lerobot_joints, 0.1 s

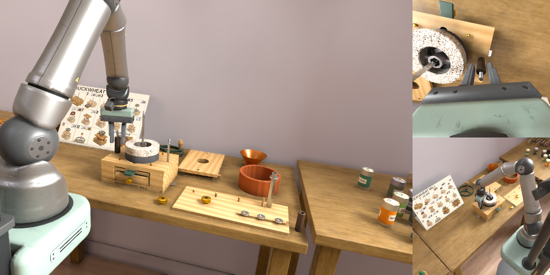R joints 25 25 33 117 -20 43 7, 480 21 136, 0 -1 -100, -24 97 -1, 29. Torso joints 516. Base. Camera -475 -470 499, 94 16 -30, 20 -98 10
{"j1.pos": 24.9, "j2.pos": 25.0, "j3.pos": 33.2, "j4.pos": 117.3, "j5.pos": -20.3, "j6.pos": 43.1, "j7.pos": 6.7, "grip.pos": 26, "t1.pos": 516.1, "forward.pos": 0.0, "left.pos": 0.0, "turn_left.pos": 0.0}

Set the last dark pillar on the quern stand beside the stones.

{"j1.pos": 25.2, "j2.pos": 24.4, "j3.pos": 33.6, "j4.pos": 117.1, "j5.pos": -19.8, "j6.pos": 43.7, "j7.pos": 6.3, "grip.pos": 31, "t1.pos": 516.3, "forward.pos": 0.0, "left.pos": 0.0, "turn_left.pos": 0.0}
